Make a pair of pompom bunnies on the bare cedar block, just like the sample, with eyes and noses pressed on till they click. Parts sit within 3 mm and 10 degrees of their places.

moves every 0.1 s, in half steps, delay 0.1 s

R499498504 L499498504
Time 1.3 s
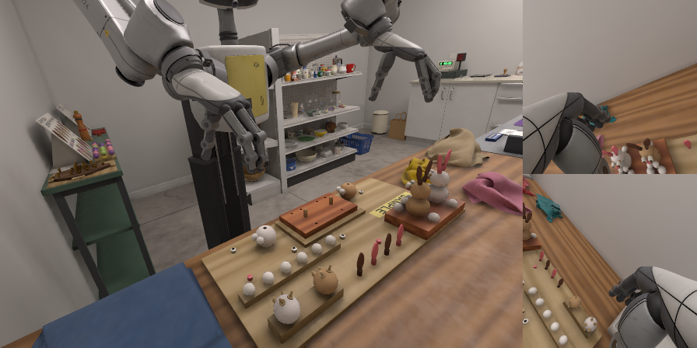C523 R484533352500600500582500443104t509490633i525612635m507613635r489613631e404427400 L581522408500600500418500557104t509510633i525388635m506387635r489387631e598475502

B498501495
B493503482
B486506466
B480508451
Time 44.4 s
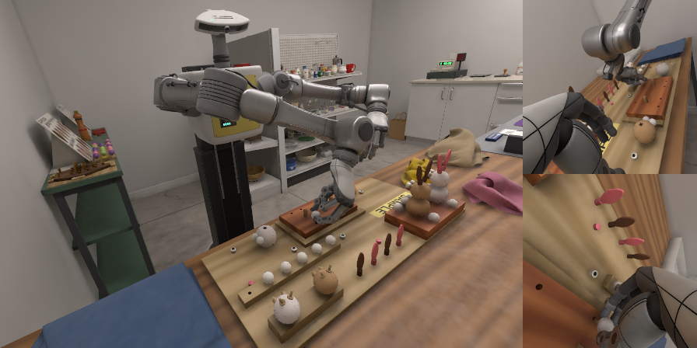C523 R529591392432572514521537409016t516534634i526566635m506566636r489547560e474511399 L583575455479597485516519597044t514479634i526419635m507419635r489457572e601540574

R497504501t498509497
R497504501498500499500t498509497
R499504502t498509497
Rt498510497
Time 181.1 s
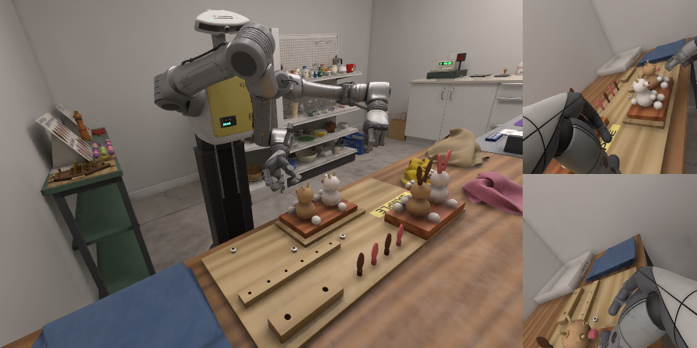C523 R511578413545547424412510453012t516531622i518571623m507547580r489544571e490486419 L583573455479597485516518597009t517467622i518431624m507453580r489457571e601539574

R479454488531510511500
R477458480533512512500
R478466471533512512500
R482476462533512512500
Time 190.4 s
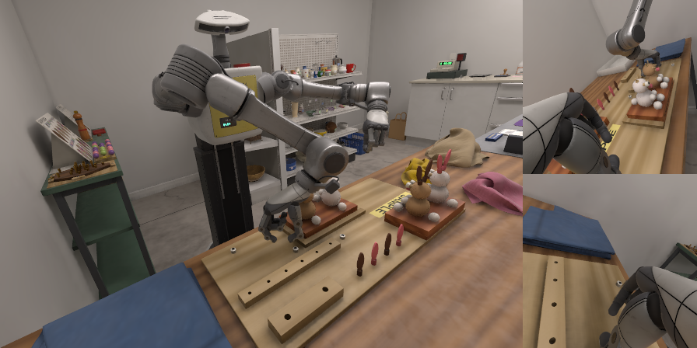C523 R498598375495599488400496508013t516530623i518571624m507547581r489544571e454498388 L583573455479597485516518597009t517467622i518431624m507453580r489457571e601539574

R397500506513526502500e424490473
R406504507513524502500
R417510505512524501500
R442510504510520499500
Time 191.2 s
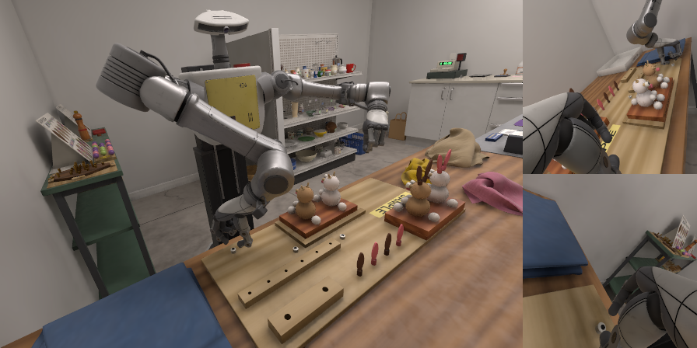C523 R472600378494600502406493533013t516530623i518571624m507547581r489544571e434498382 L583573455479597485516518597009t517467622i518431624m507453580r489457571e601539574

hold
hold
R497500501
R497504501
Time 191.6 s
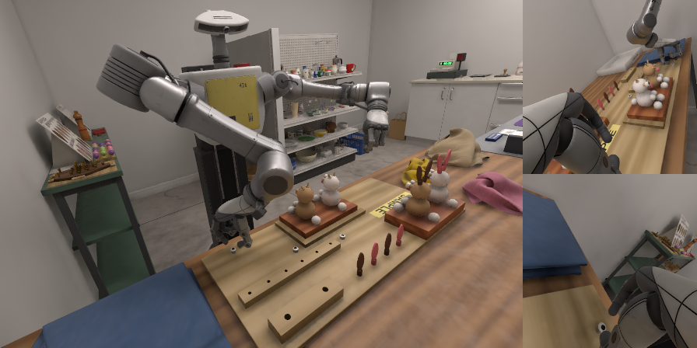C523 R472600377494600503406493534013t516530623i518571624m507547581r489544571e434498382 L583573455479597485517518597009t517467622i518431624m507453580r489457571e601539574

R497510501
R496514502
R496516502
R497514501t500503500i500498500
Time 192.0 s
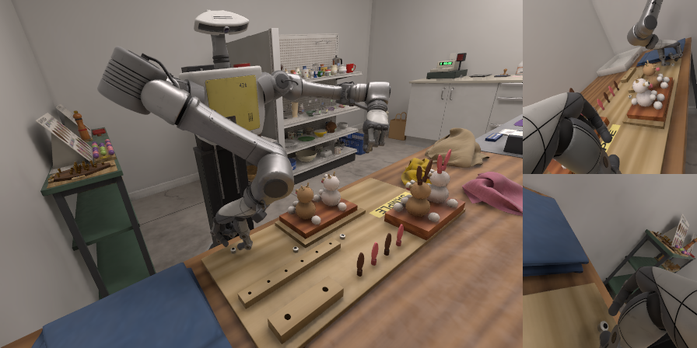C523 R472603378494600503406493534013t516530623i518571624m507547581r489544571e435500382 L583573455479597485516518597009t517467622i518431624m507453580r489457571e601539574

R497510501t501506500i501495500
R497508501i501495500e511502502
Rt501506500i501495500e511500502
R499500502t501506500i500495500
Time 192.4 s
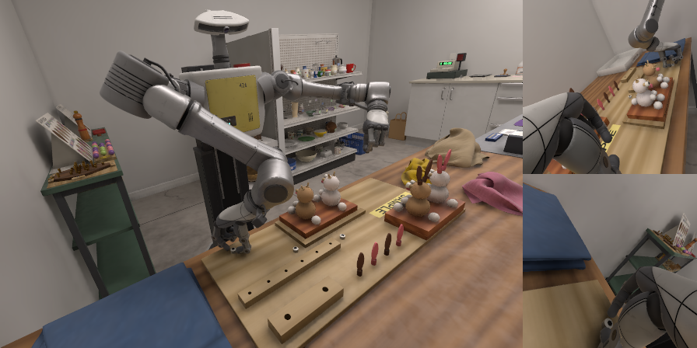C523 R472605378494600503406493534006t517535623i519567624m507547581r489544571e435501382 L583573455479597485516518597009t517467622i518431624m507453580r489457571e601539574

Rt501506500i500495500
Rt500502499i500498499m500500499
Rm500500498r500500498
Rm500500497
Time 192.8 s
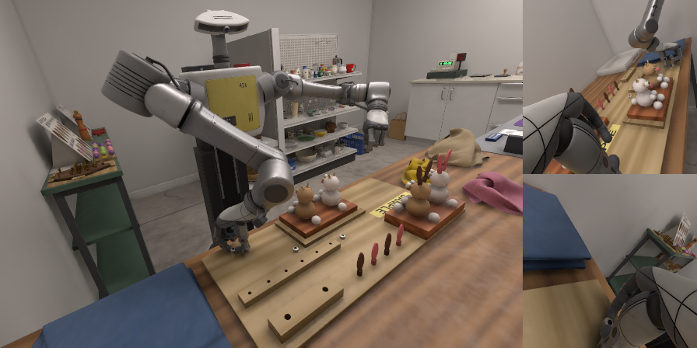C523 R472605378494600502406493534002t518538623i519565624m507547580r489544571e436501382 L583573455479597485516518597009t517467622i518431624m507453580r489457571e601539574

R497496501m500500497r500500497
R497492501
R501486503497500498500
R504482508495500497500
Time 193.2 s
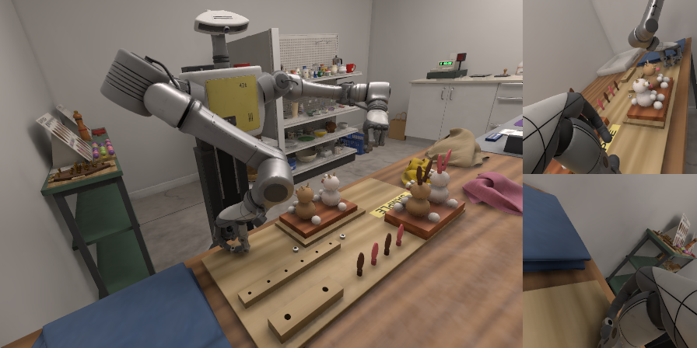C523 R472604378494600502406494534002t518538622i519565624m507547577r489544568e435500382 L583573455479597485517518597009t517467622i518431624m507453580r489457571e601539574

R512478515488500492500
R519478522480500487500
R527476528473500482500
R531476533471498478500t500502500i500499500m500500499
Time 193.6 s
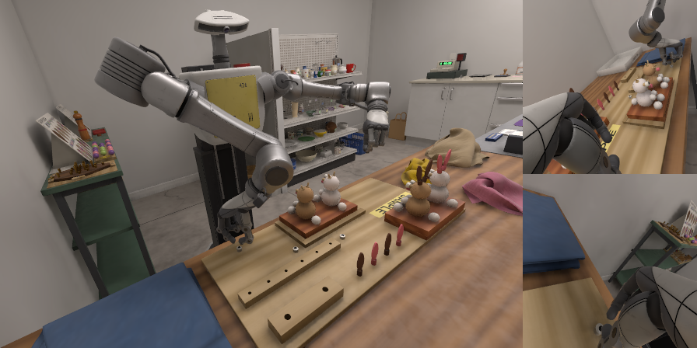C523 R476600381501600491406504534000t518539622i519563623m507547576r489544568e434495383 L583573455479597485517518597009t517467622i518431624m507453580r489457571e601539574

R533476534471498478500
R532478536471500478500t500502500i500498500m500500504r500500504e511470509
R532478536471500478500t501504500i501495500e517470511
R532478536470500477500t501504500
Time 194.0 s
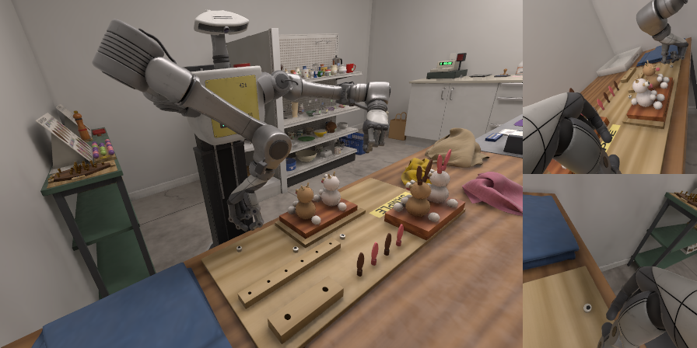C523 R484595387516594469408526530000t518541622i519562624m507546578r489544570e435488384 L583573455479597485517518597009t517467622i518431624m507453580r489457571e601539574

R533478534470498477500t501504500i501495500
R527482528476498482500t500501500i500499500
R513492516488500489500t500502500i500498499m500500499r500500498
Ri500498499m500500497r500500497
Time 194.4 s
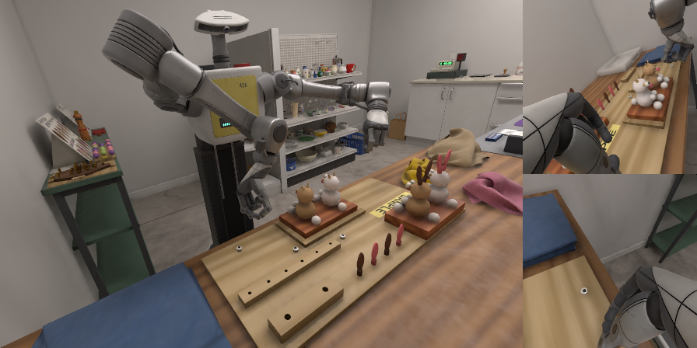C523 R491591393529582451413544522000t519544622i520558624m507547580r489544571e440484387 L583573455479597485517518597009t517467622i518431624m507453580r489457571e601539574

Rt500502499r500500497
R497498501i500498499
R496500499502500501500t500500499i500500499
R492502494505500503500t499494500i499505500m500500501r500500501
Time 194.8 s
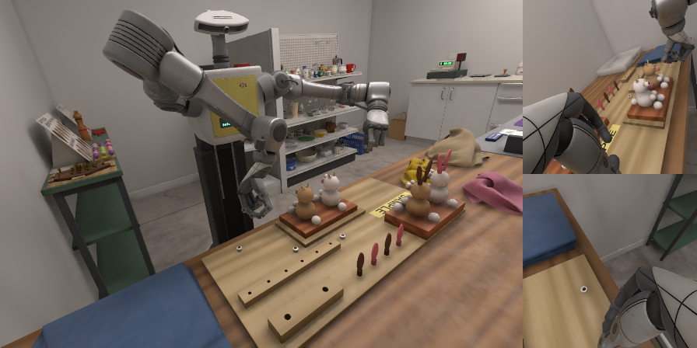C523 R491591393529582451413544522000t519544622i520558624m507547577r489544568e440485387 L583573455479597485517518597009t517467622i518431624m507453580r489457571e601539574

R484506487513500509500t498488500i498511500m500500502r500500503
R480508479520500513500t498488500i498512500m500500502
R475512476523500516500m500500502
R475512473524500518500
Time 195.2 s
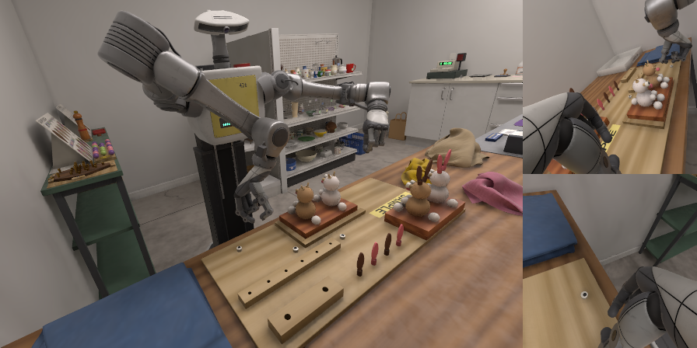C523 R487593389522590463410533527010t517532622i518570623m507547579r489544571e437486385 L583573455479597485516518597009t517467622i518431624m507453580r489457571e601539574

R475512473525502519500
R475514473527502518500
R472516474527500518500
R472514474525500519500
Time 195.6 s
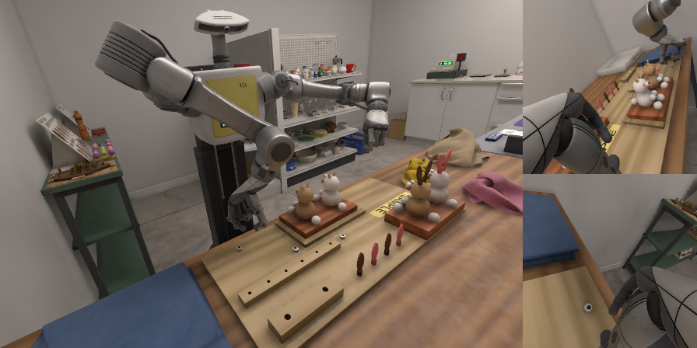C523 R482596385510597479407517532012t516531622i518571623m507547580r489544571e436489384 L583573455479597485516518597009t517467622i518431624m507453580r489457571e601539574

R473514475525500519500e517530497
R476514474525500517500
R480512479520500513500
R484508487512500511500
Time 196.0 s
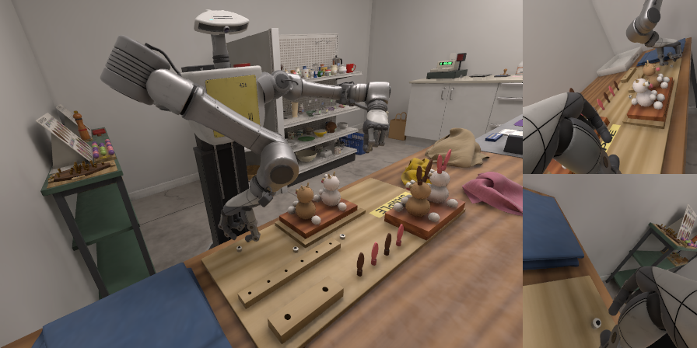C523 R476600380496600500406497534012t516531622i518571623m507547580r489544571e437496383 L583573455479597485516518597009t517467622i518431624m507453580r489457571e601538574

R490504493506500506500
hold
hold
hold
R497502501
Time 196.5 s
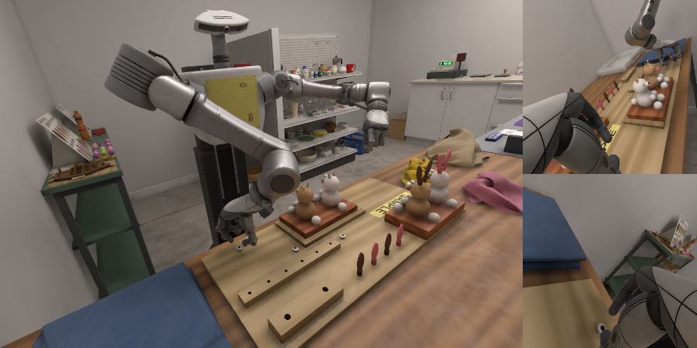C523 R475601379494600503406493533012t516531622i518571623m507547580r489544571e438498383 L583573455479597485517518597009t517467622i518431624m507453580r489457571e601538574

R497504501
R497508501
R497512501
R497516501
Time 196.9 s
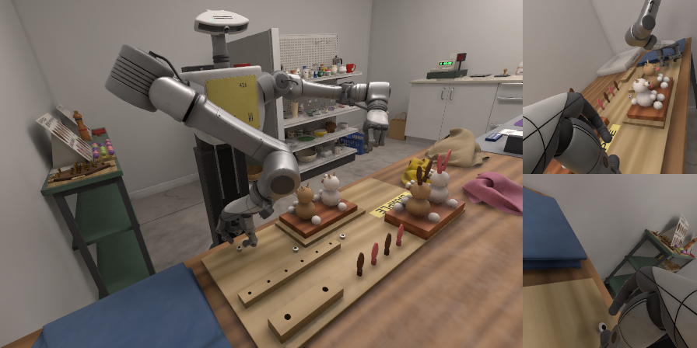C523 R475602379494600502406493533012t516531622i518571623m507547580r489544571e438499383 L583573455479597485516518597009t517467622i518431624m507453580r489457571e601538574

R497516501
R497512501
R499506502
R499502502
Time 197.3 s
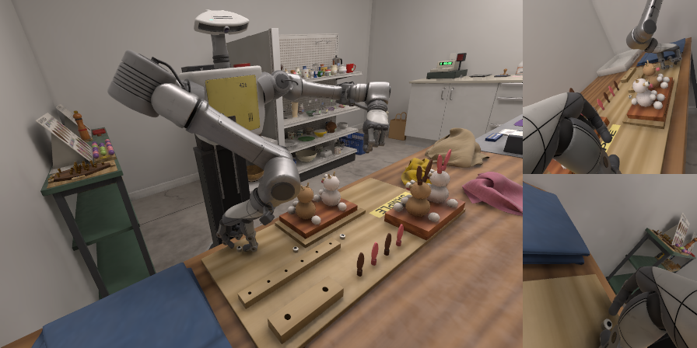C523 R475605379493600502406493534012t516531622i518571623m507547580r489544571e439501383 L583573455479597485516518597009t517467622i518431624m507453580r489457571e601538574

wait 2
Rt500503500i500497500
Rt501504500i501495500
hold
Rt501504500i501495500
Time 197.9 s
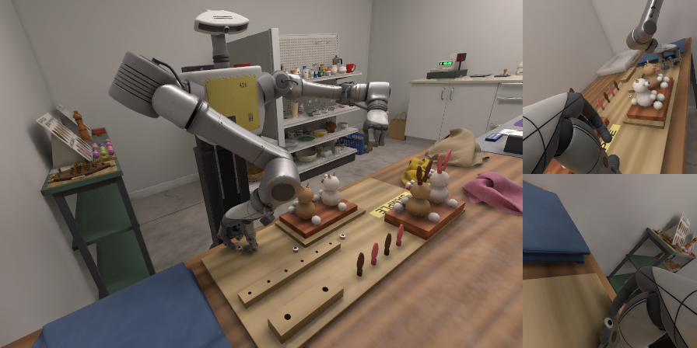C523 R475605379494600502406493533008t517533622i518569624m507547580r489544571e439501383 L583573455479597485516518597009t517467622i518431624m507453580r489457571e601538574

Rt500504500i500495500
Rt500504500i500495500
Rt500499500i500499499
Rt500502499i501498498m500500498r500500498
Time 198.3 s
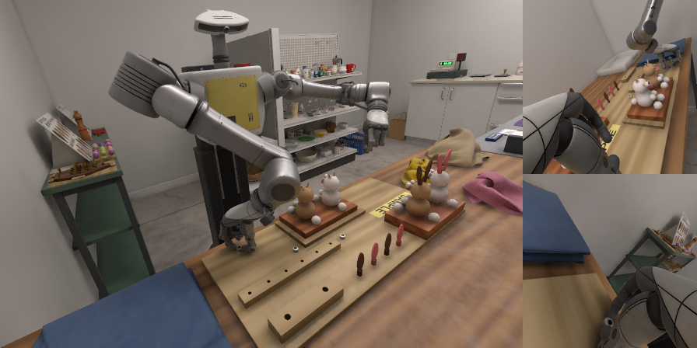C523 R475605379493600502406493533002t517537622i519564624m507547580r489544571e439501383 L583573455479597485517518597009t517467622i518431624m507453580r489457571e601538574

Rt500502499m500500497r500500497
Rt500503499m500500497r500500497
Ri500498500m500500497r500500497
Rm500500497
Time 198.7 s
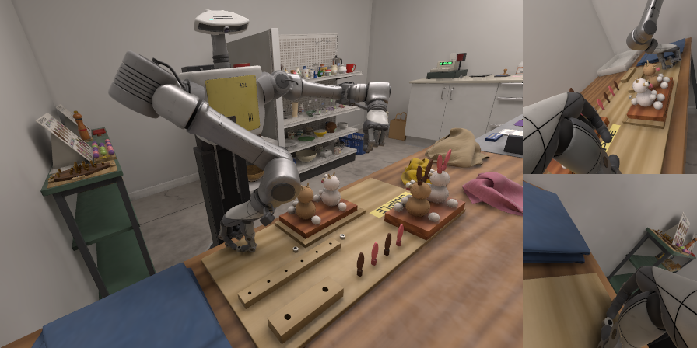C523 R475605379494600502406493533002t517537622i519564623m507547577r489544568e439502383 L583573455479597485516518597009t517467622i518431624m507453580r489457571e601538574

Rm500501498r500501498
R497498501
R497494501
R497490501
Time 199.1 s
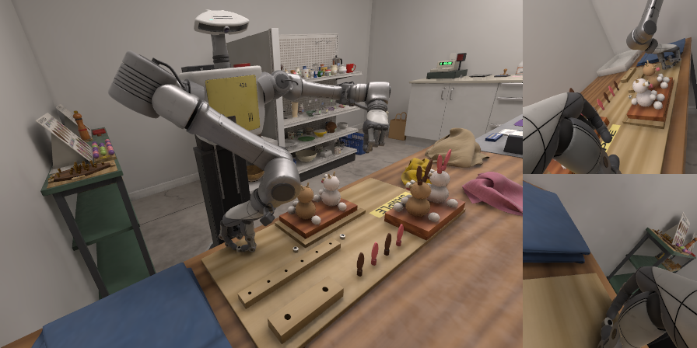C523 R475605379493600502406493533003t517537622i519564624m507547574r489545566e439501383 L583573455479597485517518597009t517467622i518431624m507453580r489457571e601538574

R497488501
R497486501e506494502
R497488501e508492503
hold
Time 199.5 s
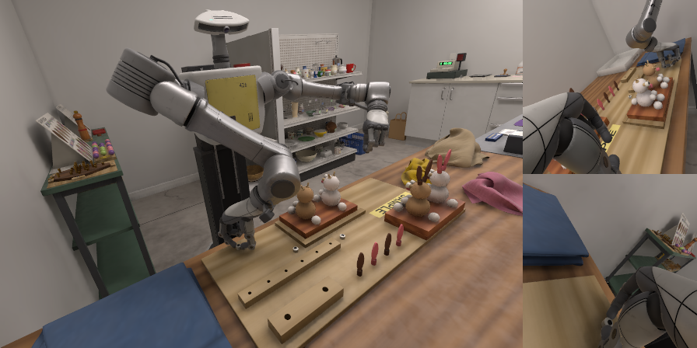C523 R475603379494600502406493533003t517537622i519564624m507548574r489545566e438500383 L583573455479597485517518597009t517467622i518431624m507453580r489457571e601539574

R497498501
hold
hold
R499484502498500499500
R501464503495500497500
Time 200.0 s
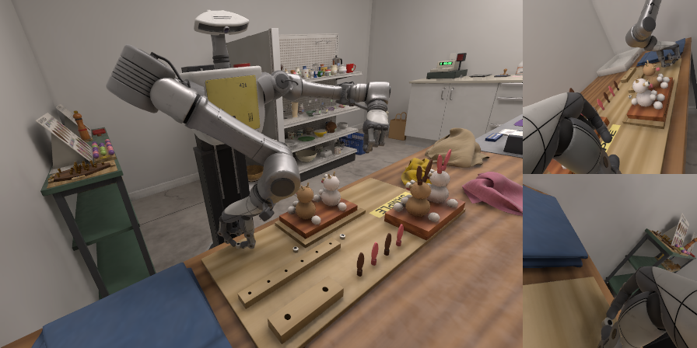C523 R475602379494600502406493533003t517537622i519564624m507548574r489545566e439499383 L583573455479597485516518597009t517467622i518431624m507453580r489457571e601539574

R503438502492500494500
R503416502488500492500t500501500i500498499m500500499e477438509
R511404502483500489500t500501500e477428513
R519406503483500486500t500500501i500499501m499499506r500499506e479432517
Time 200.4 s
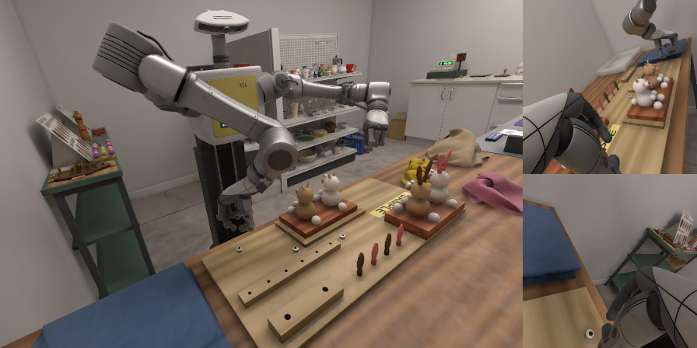C523 R477588379499600494406501534000t518539621i519561623m507548574r489545566e434489384 L583573455479597485517518597009t517467622i518431624m507453580r489457571e601538574

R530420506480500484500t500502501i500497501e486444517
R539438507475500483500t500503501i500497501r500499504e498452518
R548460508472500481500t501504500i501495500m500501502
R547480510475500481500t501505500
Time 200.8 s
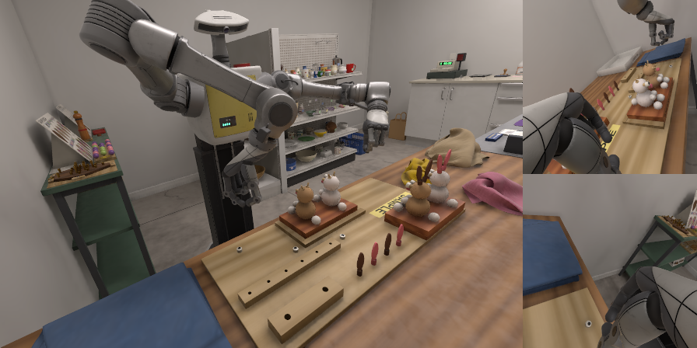C523 R486571379513596475407520531000t518542622i519558624m506546580r489543571e431474389 L583573455479597485517518597009t517467622i518431624m507453580r489457571e601539574

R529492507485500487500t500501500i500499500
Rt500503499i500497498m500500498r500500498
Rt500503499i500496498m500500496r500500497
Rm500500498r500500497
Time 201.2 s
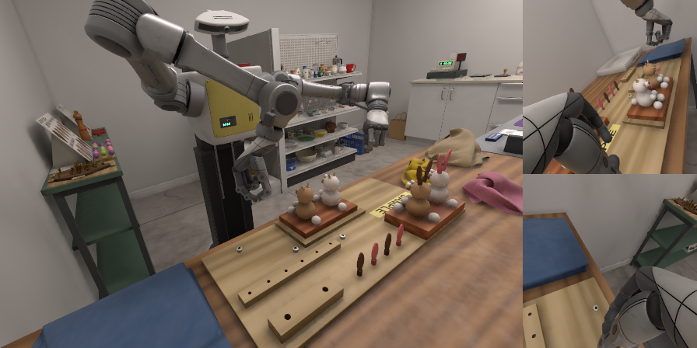C523 R491570380518593468409528530000t518543622i520557624m507547579r489543570e433473389 L583573455479597485516518597009t517467622i518431624m507453580r489457571e601539574

R493508500503500502500t500500499i500500499m500500499r500500499
R488520499507500504500t499494500i499507500m500500501r500500501
R479540496513500509500t498488500i498513500m500500502r500500503
R468558493520500513500t498489500i498513500r500500503
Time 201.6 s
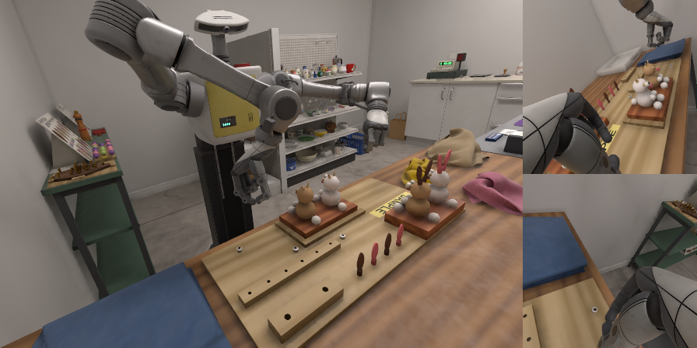C523 R489574380515595471408524530000t518540622i519560623m507547578r489543569e433475389 L583573455479597485516518597009t517467622i518431624m507453580r489457571e601539574

R462572492525500517500t499493500m500500502e514556483
R460576492525500519500i500503500e524562485
R461574493525500519500e522566486
R463570494525500517500e518566488
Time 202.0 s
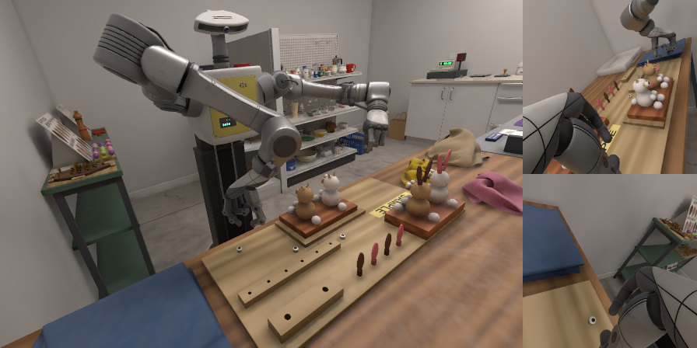C523 R481589379502599489406506533012t516531622i518571623m507547580r489543571e435486385 L583573455479597485516518597009t517467622i518431624m507453580r489457571e601539574

R470556494518500512500
R479538496512500508500
R488518499505500503500
hold
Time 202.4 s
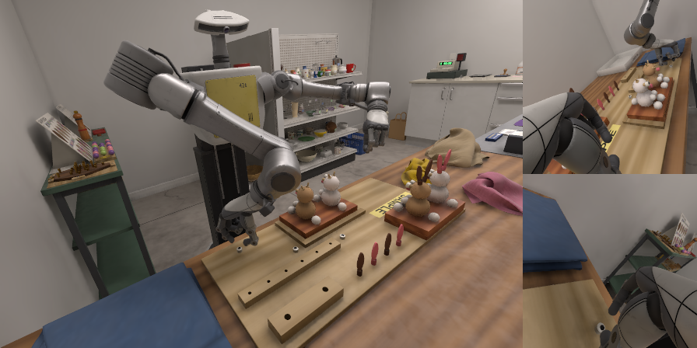C523 R476600378494600502406494534012t516531622i518571623m507547580r489543571e438497383 L583573455479597485516518597009t517467622i518431624m507453580r489457571e601539574

R497498501
R498498499500500500500
hold
hold
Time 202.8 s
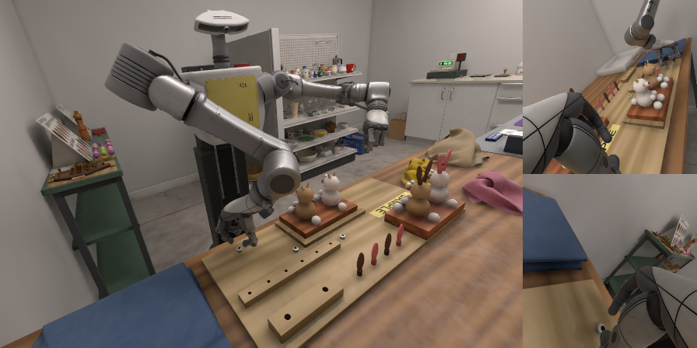C523 R475601378494600502406493534012t516531622i518571623m507547580r489543571e438498383 L583573455479597485516518597009t517467622i518431624m507453580r489457571e601539574

R497500501
R497504501
R497510501
R497514501
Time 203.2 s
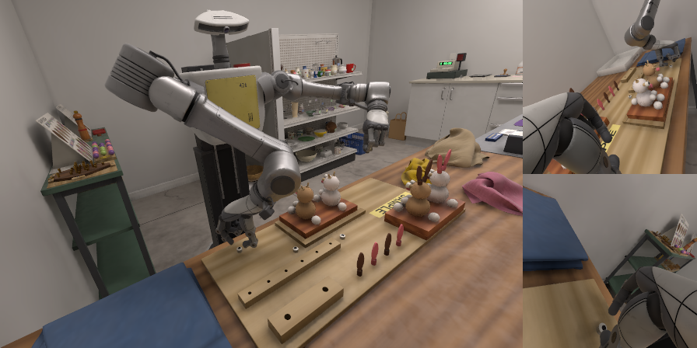C523 R475601378494600502406493534012t516531622i518571623m507547580r489543571e438498383 L583573455479597485517518597009t517467622i518431624m507453580r489457571e601539574

R497516501
R498516503
R498512503
R497508501
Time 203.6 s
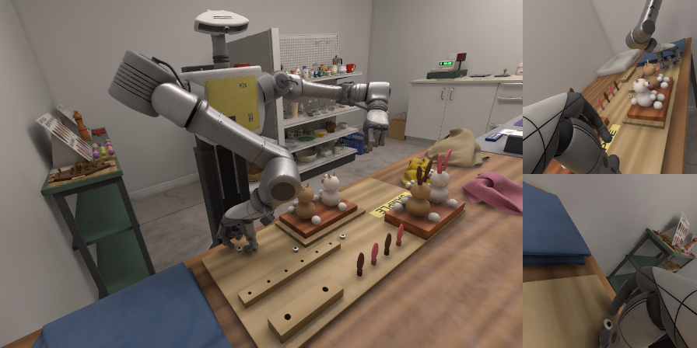C523 R475605378493600503406493534012t516531622i518571623m507547580r489543571e439501383 L583573455479597485516518597009t517467622i518431624m507453580r489457571e601539574

hold
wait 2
Rt500504500i500496500
hold
R497502501i500495500
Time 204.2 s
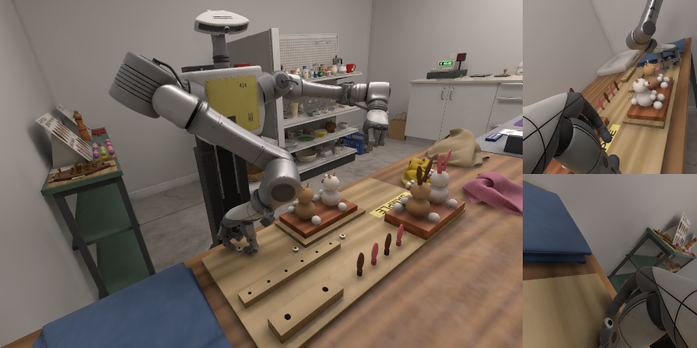C523 R476605378494600502406493533011t517531622i518570623m507547580r489543571e439502383 L583573455479597485516518597009t517467622i518431624m507453580r489457571e601539574

Rt500504500i500495500
Ri501495500
Rt501503501i501495500
Rt501504501i501495500
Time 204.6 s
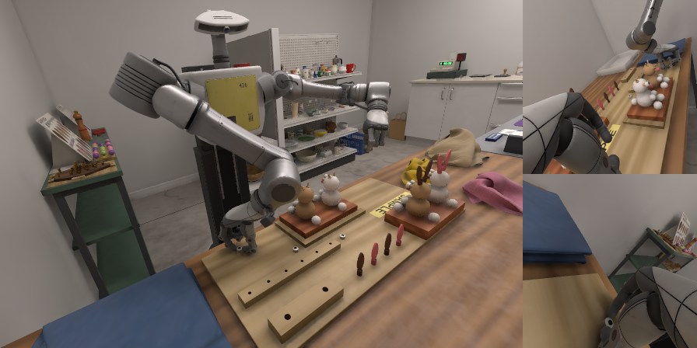C523 R475605378494600502406493534004t517536622i519565624m507547580r489543571e439502383 L583573455479597485517518597009t517467622i518431624m507453580r489457571e601539574

R498502499500500500500t500499500i500499499
Rt500503499i500497498m500500498r500500499
Ri500496498m500500496r500500497
hold
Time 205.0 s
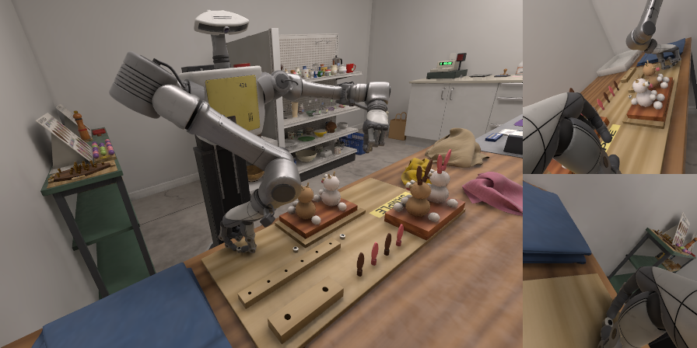C523 R475606378493600502406493534003t517537622i519564623m507547579r489543571e439502383 L583573455479597485516518597009t517467622i518431624m507453580r489457571e601539574

Rm500500497r500500497
Rm500500497r500500497
hold
Rm500500497r500501497
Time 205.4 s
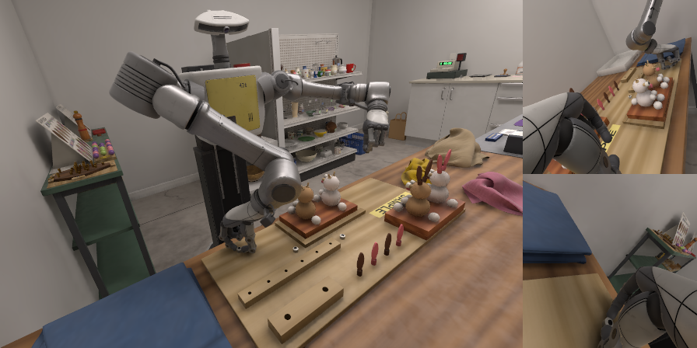C523 R476606378493600502406493533002t517537622i519564623m507547575r489543567e439502383 L583573455479597485516518597009t517467622i518431624m507453580r489457571e601539574

R498500499
R498498499t500502500i500498500m500500499r500501499
R497494501m500500501r500500501
R497490501t500501500
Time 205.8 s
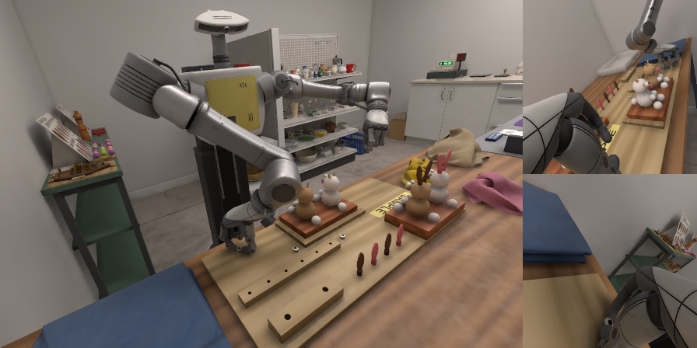C523 R476605378493600502406493534002t517537622i519564624m507547572r489544564e439502383 L583573455479597485516518597009t517467622i518431624m507453580r489457571e601539574

R497490501m500500502
R497492501r500500501
hold
Rr500500501
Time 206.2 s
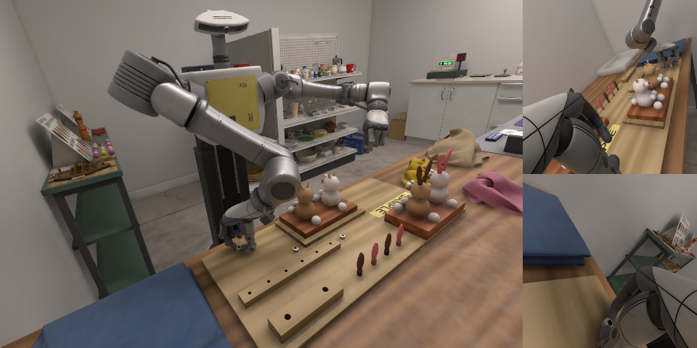C523 R475604378493600502406493534003t517537622i519564624m507547574r489544566e439501383 L583573455479597485517518597009t517467622i518431624m507453580r489457571e601539574

Rm500500501
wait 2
Rr500500501
R499498502
R501498503
R506498506
R509498508e518498505
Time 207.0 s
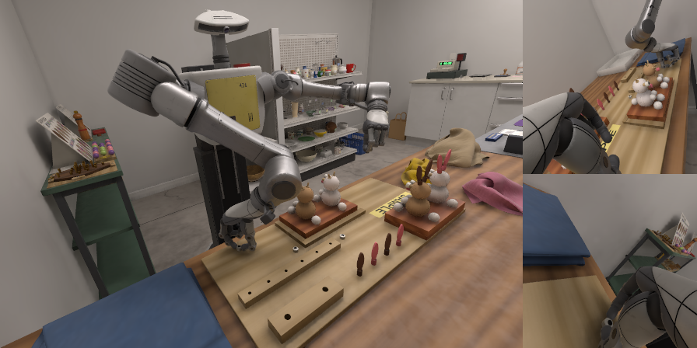C523 R476604378493600502406493534003t517537622i519564624m507547575r489544567e439501383 L583573455479597485516518597009t517467622i518431624m507453580r489457571e601539574

R512498511
R514498512
R516498513
R515498513
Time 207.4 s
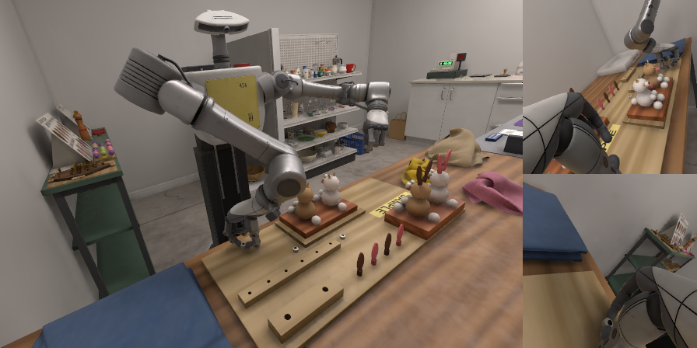C523 R479604380493600502406493534003t517537622i519564624m507547575r489544567e442500384 L583573455479597485516518597009t517467622i518431624m507453580r489457571e601539574

R514498512
R513498513
R514498514
R514498512
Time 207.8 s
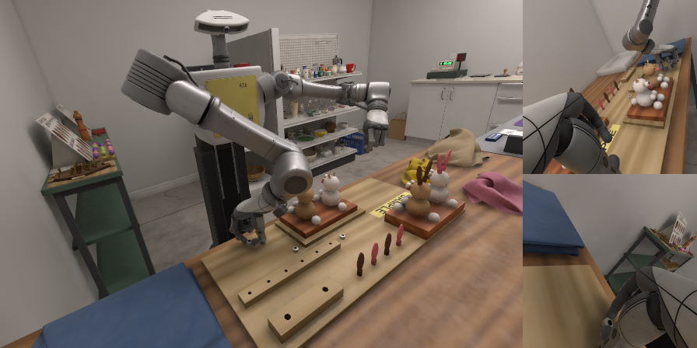C523 R482603383493600502406493534003t517537622i519564624m507547575r489544567e445501384 L583573455479597485517518597009t517467622i518431624m507453580r489457571e601539574

R512498511
R507498507
R504498505
hold
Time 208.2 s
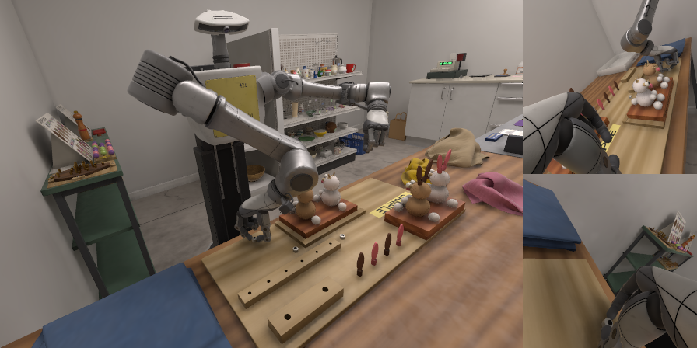C523 R485603385493600502406493534003t517537622i519564624m507547575r489544567e447501385 L583573455479597485516518597009t517467622i518431624m507453580r489457571e601539574

hold
hold
R498496506495500497500
R500492514490500493500
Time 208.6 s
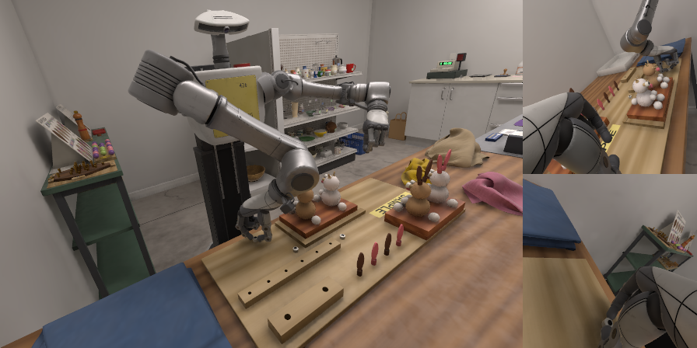C523 R486603385494600502406493534003t517537622i519564624m507547575r489544567e447501385 L583573455479597485517518597009t517467622i518431624m507453580r489457571e601539574

R504484527483500489500e497464505
R505480535477500484500
R507476541472500481500
R508476542471500478500
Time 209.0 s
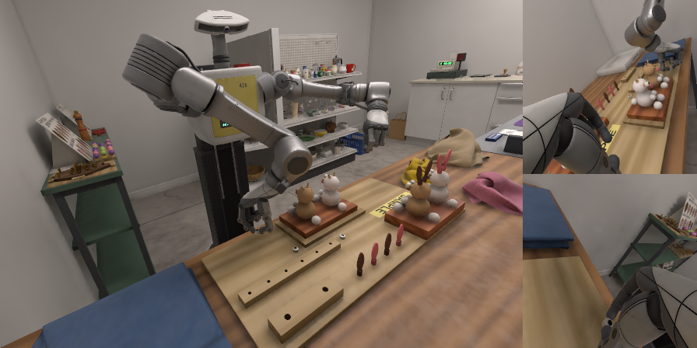C523 R488599391505599484406510533003t517537622i519564624m507547575r489544567e446492386 L583573455479597485517518597009t517467622i518431624m507453580r489457571e601539574

R509476540471500478500
R510478538473500479500
R512478537473498479500
R514478536473498479500e520472516
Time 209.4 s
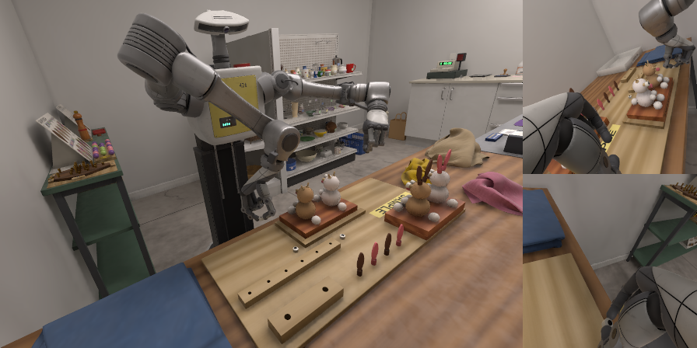C523 R491594399520591464409531528003t517537622i519564624m507547575r489544567e446485388 L583573455479597485517518597009t517467622i518431624m507453580r489457571e601539574

R515480534471500478500
R516480530470500480500
R518480527471500478500
R520480523471500478500
